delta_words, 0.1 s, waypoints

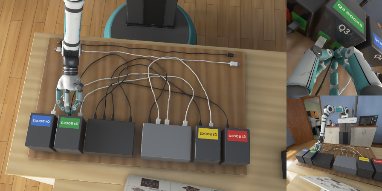R -296 1353 383, -7 50 -86, -94 27 23, 6, tips 0 -13 144, 11 -4 144, 6 8 144, -6 8 142, -11 -2 143. Base. Camera 1412, 0 95 31, 100 0 0

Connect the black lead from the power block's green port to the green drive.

R up 2 near 12 tipaway 0 open 4t500520486i472509478m484478478r515480481l525506480 B500500500
